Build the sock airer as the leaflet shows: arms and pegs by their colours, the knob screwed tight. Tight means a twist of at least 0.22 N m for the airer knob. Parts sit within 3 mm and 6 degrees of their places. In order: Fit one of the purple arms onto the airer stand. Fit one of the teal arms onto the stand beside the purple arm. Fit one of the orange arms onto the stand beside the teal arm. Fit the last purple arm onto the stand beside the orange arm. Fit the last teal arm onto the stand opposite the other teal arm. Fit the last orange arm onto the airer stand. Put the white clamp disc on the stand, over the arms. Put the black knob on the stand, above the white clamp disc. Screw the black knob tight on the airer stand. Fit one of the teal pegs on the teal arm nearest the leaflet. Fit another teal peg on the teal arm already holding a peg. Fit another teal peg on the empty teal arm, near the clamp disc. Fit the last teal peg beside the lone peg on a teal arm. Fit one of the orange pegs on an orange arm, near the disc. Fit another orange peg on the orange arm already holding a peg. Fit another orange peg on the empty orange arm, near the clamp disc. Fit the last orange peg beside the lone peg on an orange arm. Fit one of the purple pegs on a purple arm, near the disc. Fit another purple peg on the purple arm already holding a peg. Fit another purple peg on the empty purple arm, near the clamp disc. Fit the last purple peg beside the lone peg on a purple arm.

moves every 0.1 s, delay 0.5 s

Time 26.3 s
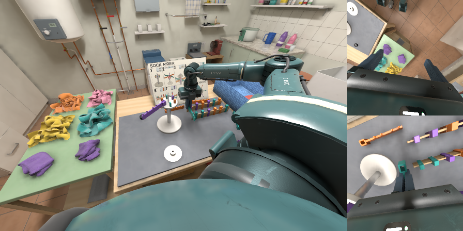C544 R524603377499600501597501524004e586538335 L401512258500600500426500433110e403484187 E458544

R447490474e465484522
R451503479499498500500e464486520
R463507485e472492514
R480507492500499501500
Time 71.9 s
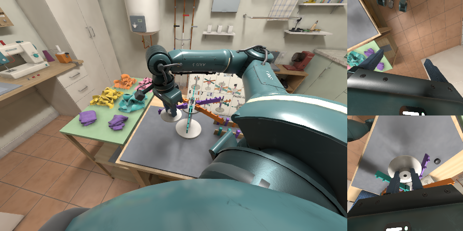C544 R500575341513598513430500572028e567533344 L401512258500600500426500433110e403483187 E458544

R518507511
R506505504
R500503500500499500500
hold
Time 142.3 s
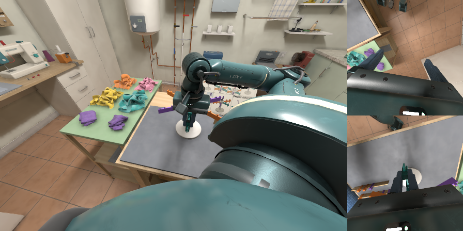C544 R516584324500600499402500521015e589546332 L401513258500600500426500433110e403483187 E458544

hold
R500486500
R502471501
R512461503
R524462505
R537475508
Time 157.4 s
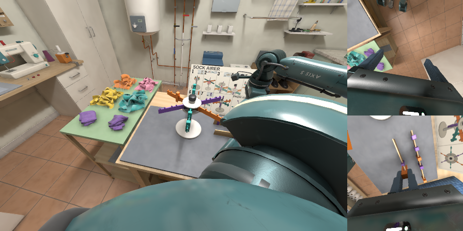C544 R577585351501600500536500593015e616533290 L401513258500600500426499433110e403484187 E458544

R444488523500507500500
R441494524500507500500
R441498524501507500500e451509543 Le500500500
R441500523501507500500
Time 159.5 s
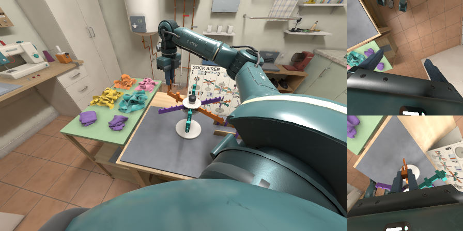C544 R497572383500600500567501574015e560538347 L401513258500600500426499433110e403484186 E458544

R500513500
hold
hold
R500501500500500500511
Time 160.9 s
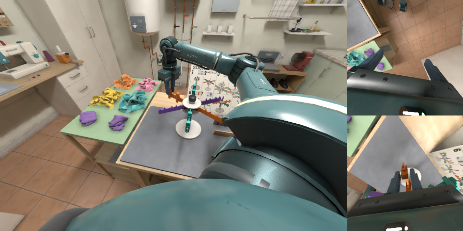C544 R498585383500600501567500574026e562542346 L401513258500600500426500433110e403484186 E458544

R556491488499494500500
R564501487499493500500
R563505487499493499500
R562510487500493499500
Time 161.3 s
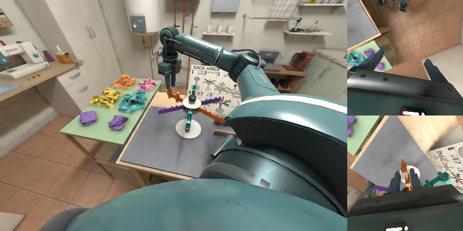C544 R502571382499600501566500575026e565538345 L401513258500600500426500433110e403484186 E458544

R562515486500493500500
R560521487499492500500e542502459
R558525488499492499500e535504460
R557527488500493499500e530502459
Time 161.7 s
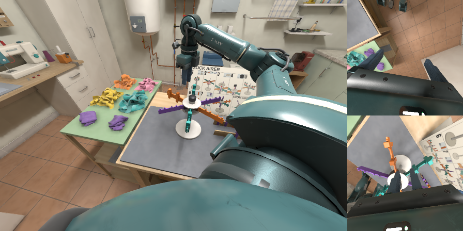C544 R524569377499600500559500581026e585538335 L401513258500600500426500433110e403484186 E458544

R557528488500493500500e527499457
R556529487500493500500e522498459
R557529488500493500500e518500461
R556528488500493500500
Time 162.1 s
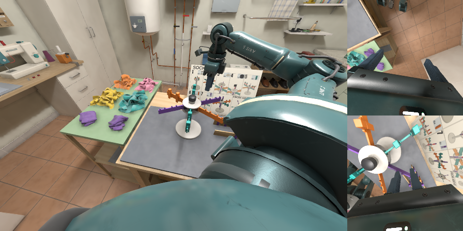C544 R553577371500600500548500588026e603538318 L401512258500600500426500433110e403483187 E458544

R557529488499493499500
R557528488500492499500
R556528488500492500503e506503477
R558529488500493500500e505507480
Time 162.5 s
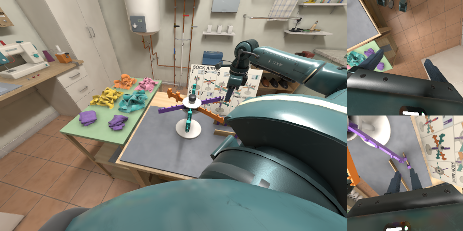C544 R574588366500600500540500591026e613538300 L401513258500600500426500433110e403484187 E458544

R555529489500493500500e503507486
R545527490500494499500e502505492
R532524493500496499500e500506497 Le500502501
R518516496
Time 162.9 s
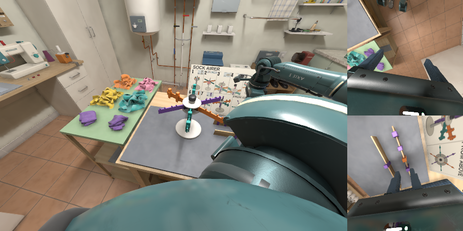C544 R599601361500600500530500595027e617538288 L401513258500600500426500433110e403484187 E458544

R506508499500499500500
R500503500
R499501501
hold
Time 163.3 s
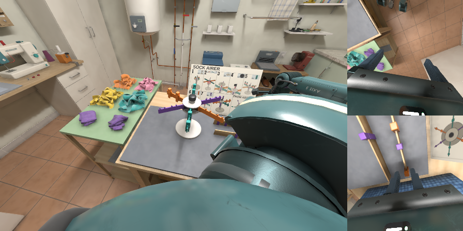C544 R620612357500600500521500598029e618540284 L401512258500600500426500433110e403483187 E458544

hold
R499508500
R499515500
R500517500501501500500
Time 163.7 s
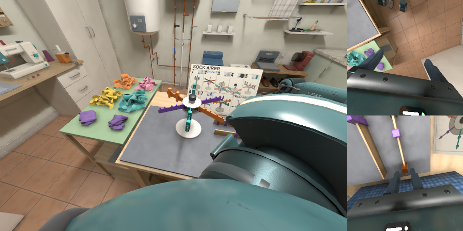C544 R623616356500600500520500598029e618541284 L401512258500600500426500433110e403484187 E458544

R500514500
R500507500
R500502500
R500500500
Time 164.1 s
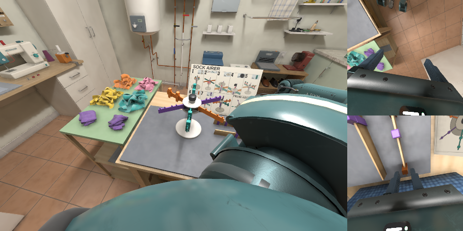C544 R622619356500600500520500598029e618541285 L401512258500600500426500433110e403484187 E458544

R500500500500500500471
hold
hold
hold
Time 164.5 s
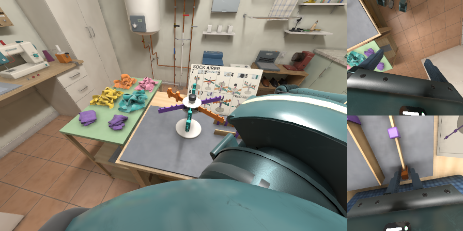C544 R623623356500600501521499598029e618542285 L401512258500600500426500433110e403484187 E458544

hold
hold
R500487500
R498473500e502494493
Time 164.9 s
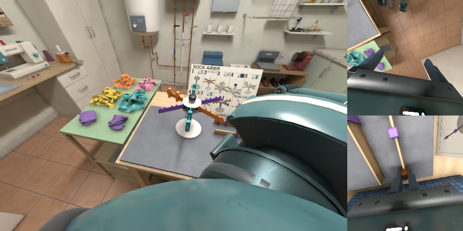C544 R622623356500600500521500598015e618542286 L401512258500600500426500433110e403484187 E458544

R487462498500502500500e502492489 Le500498499
R473458496500505500500e502490488 Le500497498
R459460494500508500500e501489491
R449467493500509500500e500492496
R444470492499510501500e500493499
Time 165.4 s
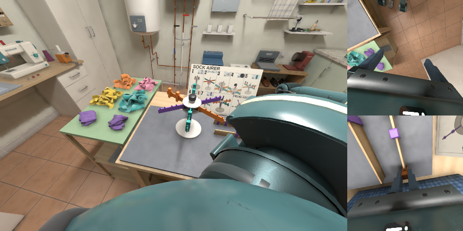C544 R622615356500600500521500598015e618540284 L401512258500600500426499433110e403483187 E458544

R444471492499510501500e499495506
R443470492499510501500e498495512
R443470492499510501500e497498518
R444471492500511501500
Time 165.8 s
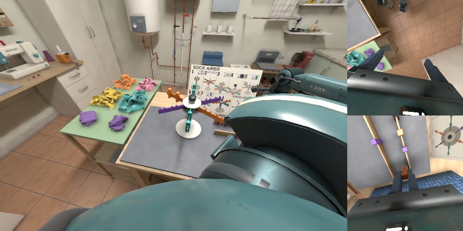C544 R606601354501600501531499595015e618538280 L401513258500600500426499433110e403484187 E458544

R444470492500511500500
R444470492499510500500
R445471492499510501500
R444471492500511501500e482505546
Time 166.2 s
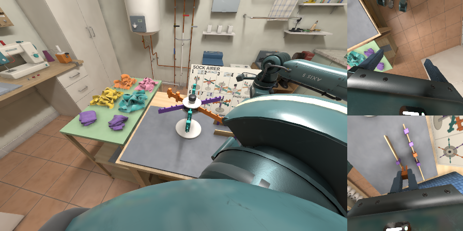C544 R583588350500600500544500590015e618535284 L401513258500600500426499433110e403483187 E458544

R447474493500510500500
R459489495500508500500
R473505496499505501500
R487510497
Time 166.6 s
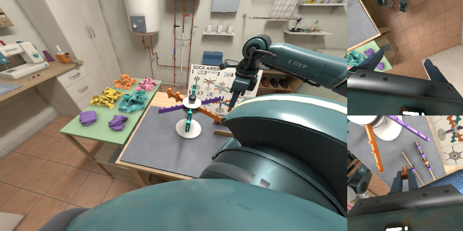C544 R559575347500600500557500582015e614535298 L401513258500600500426499433110e403483187 E458544

R496507499500501500500
R500503501
hold
R501501500
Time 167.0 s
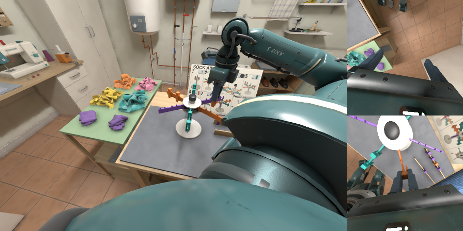C544 R541570344500600499566501575015e606536314 L401512258500600500426500433110e403483187 E458544

hold
R500500500
hold
hold
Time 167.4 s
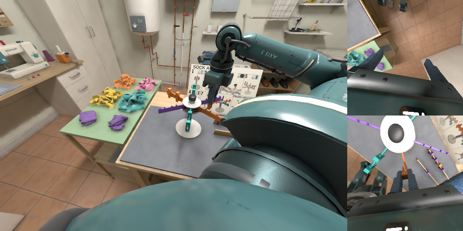C544 R540572344500600500567500574015e606536314 L401512258500600500426499433110e403483187 E458544

R500504500
R499509500501501501500
R499517500
R500523500
R501524500
R500521500
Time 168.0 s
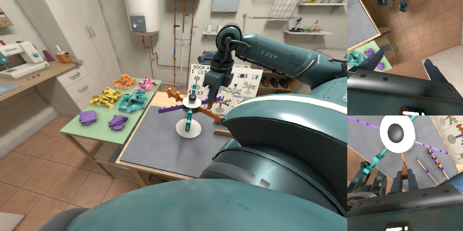C544 R540572344500600500567500574015e606536314 L401512258500600500426500433110e403483187 E458544

R500513500
hold
hold
hold
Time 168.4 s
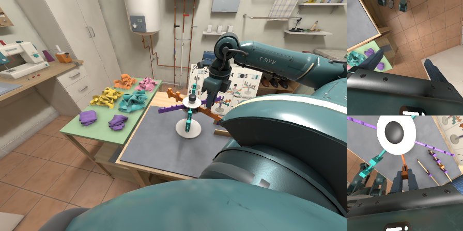C544 R540580344499600500568500574015e607535312 L401512258500600500426500433110e403483187 E458544

R500500500500500500511
hold
hold
hold
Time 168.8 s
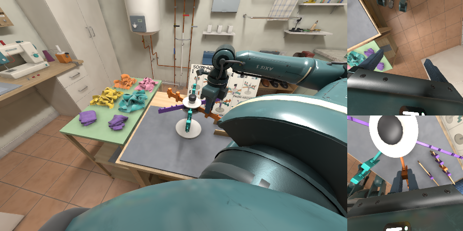C544 R540584344499600501568500574015e608535311 L401512258500600500426500433110e403483187 E458544

hold
hold
R500488500
R502475499500502500500
R512470494500513500500
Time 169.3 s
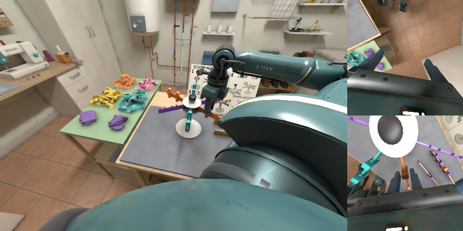C544 R540584344499600501568500574026e608535311 L401512258500600500426500433110e403483187 E458544

R525474487499526500500e513499476
R537485482499538500500e520499459
R543498482500546500500e521499448
R542510489500549500500
R537518500499549500500
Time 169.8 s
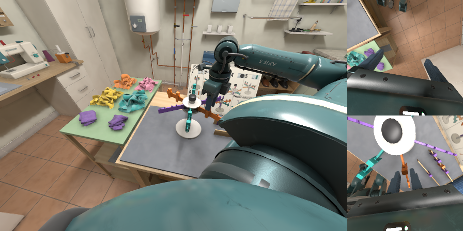C544 R542576343499600501573500569026e608535310 L401512258500600500426500433110e403483187 E458544

R533526512499549499500e504493478
R530533521500549499500e501496491
R528537525500549500500e500498499
R527537526500548500500e499497505
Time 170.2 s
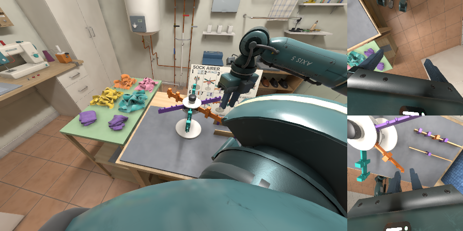C544 R559574337499600501599501512026e616534290 L401513258500600500426500433110e403483187 E458544

R526536527500548499500e498501512
R526537527500549499503
R526538528501550499500
R526537526501547499500
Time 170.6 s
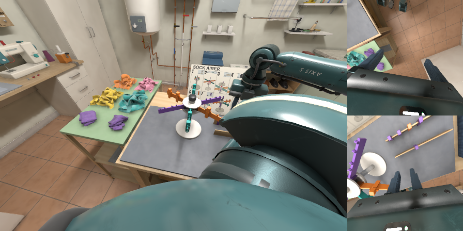C544 R572587344499600500582501443026e617532284 L401513258500600500426500433110e403483187 E458544

R521533521501538500500e496506516
R515529515500527500500e496507515
R507519508500515500500e497504510
R501508503e499502504
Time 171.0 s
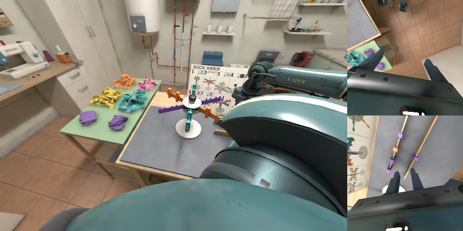C544 R585606357500600500514500401029e616532291 L401513258500600500426500433110e403483187 E458544

hold
R500500500
R500501500
hold
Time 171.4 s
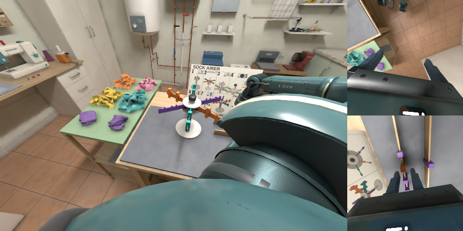C544 R590616363499600500481499402029e614534297 L401512258500600500426500433110e403483186 E458544

hold
hold
R500502501500501500500
R500505502
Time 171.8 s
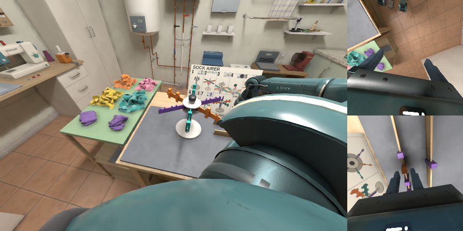C544 R590617363500600500480500402029e614535297 L401513258500600500426499433110e403483187 E458544

R500510502500501500500
R499513501
R499513500
R500511499
R501506500
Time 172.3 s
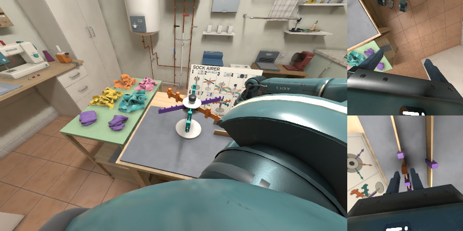C544 R590618363500600500479500402029e614535298 L401513258500600500426500433110e403484187 E458544

hold
hold
R500500500500500500471
hold
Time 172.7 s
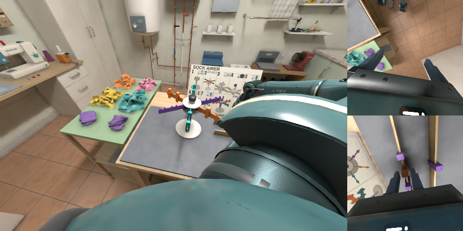C544 R590623363500600500479500402029e613535300 L401513258500600500426500433110e403483187 E458544

hold
hold
hold
hold
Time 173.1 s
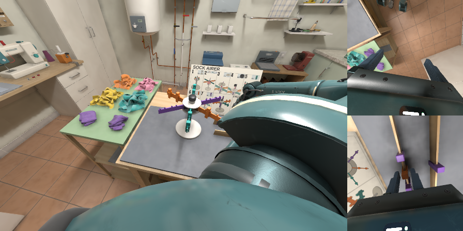C544 R590623363500600500479500402019e613535300 L401513258500600500426500433110e403483187 E458544

R499487500
R498473499500498500500
R495461496500489500500e505497485
R489455492500477500500e505498484
R483457488500464500500e504498486
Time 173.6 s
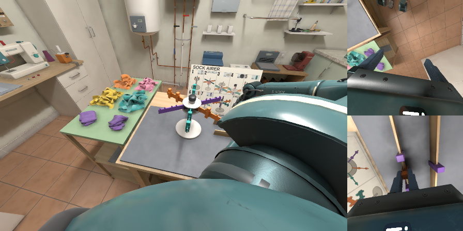C544 R590623363500600500479500402015e613535300 L401513258500600500426500433110e403483187 E458544

R479462485500455500500e503496488
R477465484500451500500e502497491
R476467484499451500500e502500494
R476466484499450500500e501500497
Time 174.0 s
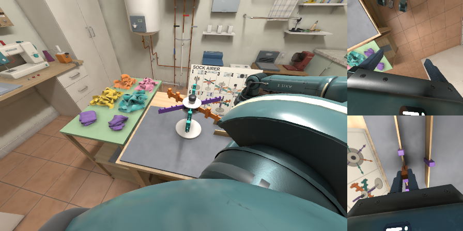C544 R588608362500600500496500400015e615534294 L401513258500600500426499433110e403483187 E458544

R476466484499450501500e500501500
R477467484500451501500e500504501
R476466484500450500500e499505506
R476469483500450500500e497500509
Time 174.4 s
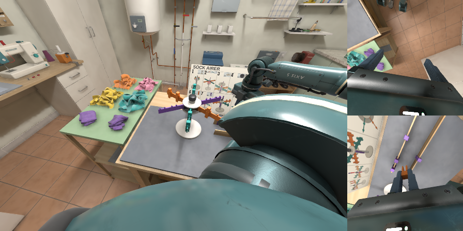C544 R577591354500600500568500427015e616533290 L401513258500600500426499433110e403484187 E458544

R475473482499451500500e497490508
R471481479499451500500e496484508
R468490477499452500500e496493512
R472500480500460501500e496503512
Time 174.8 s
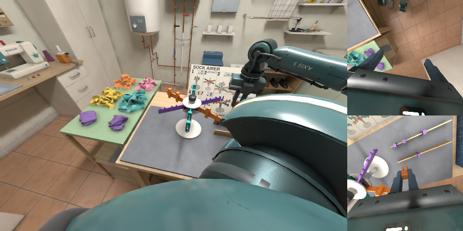C544 R568578348499600501598501482015e616534291 L401513258500600500426499433110e403483187 E458544

R479506485500470501500
R489507492499484501500
R496505497499494500500
R499503500
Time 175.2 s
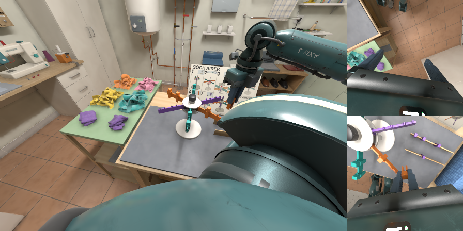C544 R556569339500600500585500552015e615530295 L401513258500600500426499433110e403483187 E458544

R500502500
hold
hold
hold
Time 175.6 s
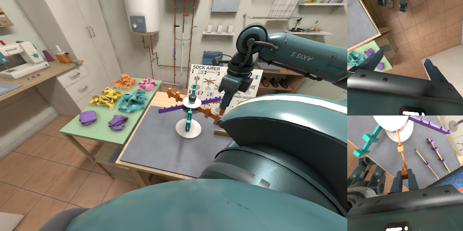C544 R550571335500600499567501574015e614531298 L401512258500600500426500433110e403483187 E458544

R500505501501501500500
R499510501
R499517500501501500500
R500523500
R500525500
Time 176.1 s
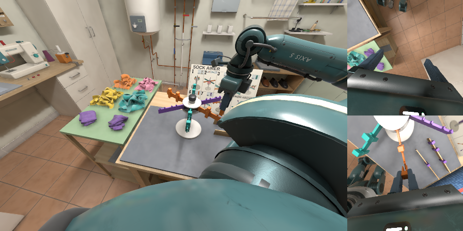C544 R550572335500600499567501574015e614531298 L401512258500600500426499433110e403483187 E458544

R500521500
R500513499
hold
R500500500
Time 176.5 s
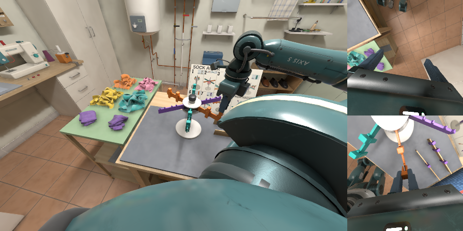C544 R550579335500600501568500573015e614530296 L401512258500600500426500433110e403483187 E458544

hold
R500500500500500500511
R500500500
hold
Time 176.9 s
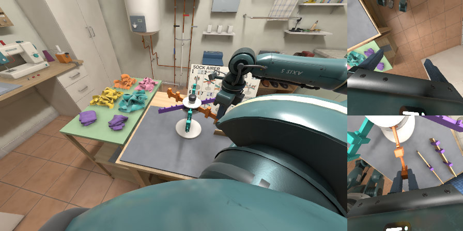C544 R550585335500600501568499573015e614529296 L401512258500600500426500433110e403483187 E458544

hold
hold
hold
R500487500
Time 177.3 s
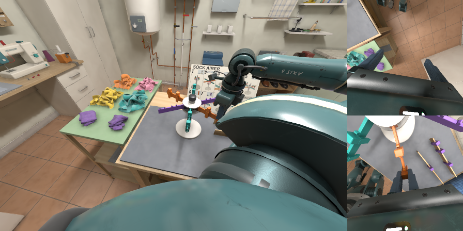C544 R550585335500600501568499573025e614529296 L401512258500600500426500433110e403483187 E458544

R502475501500502501500e501505499
R512471501500513502500
R525475501500527504500
R535486502500539506500
R537498503499545508500e506499456
R532509509497548509500e504500465
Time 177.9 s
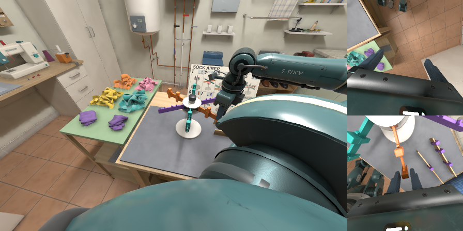C544 R550581335500600501568500573026e614530295 L401513258500600500426499433110e403483187 E458544

R522517515495548509500e502499481
R512526522494548508500e500498499
R504532526493548508500e499498511
R500535529492547509500e499501517
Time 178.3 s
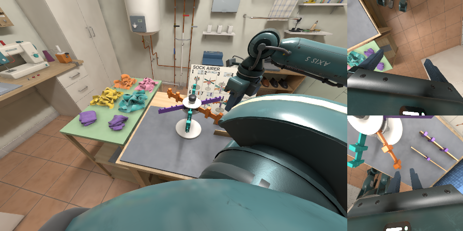C544 R561573336493600502593506537026e618530280 L401513258500600500426500433110e403484187 E458544

R498536529491547510500e498503521
R498536530489548510500e497503524
R498536530488547510503e496505526
R498536530486547510500e495506527
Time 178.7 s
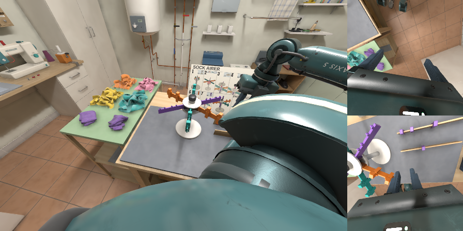C544 R569583345480598504589520458026e618529277 L401513258500600500426500433110e403483187 E458544

R498535528486544510500e494508527
R499533522488536508500
R499528516491526506500
R499519509495514503500
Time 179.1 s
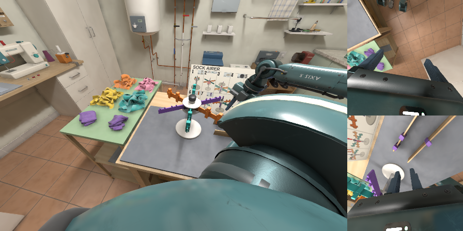C544 R569597356470595506545520413027e617531288 L401513258500600500426500433110e403483187 E458544

R499508503
R500502500
hold
R500500500
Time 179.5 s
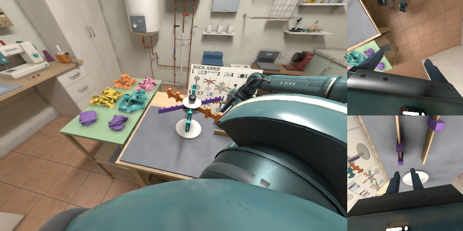C544 R568612366461592508487503401029e614534298 L401513258500600500426499433110e403483186 E458544

R500500500500500500500
hold
R500500500
hold
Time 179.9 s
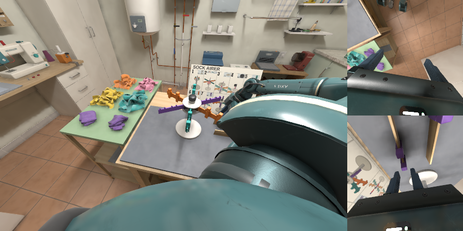C544 R568615368460591508480500402029e613534299 L401513258500600500426500433110e403483187 E458544

R500503501500501500500
R499506501
R500510500
R500513500
R500513500
R500511500
R500507500
hold
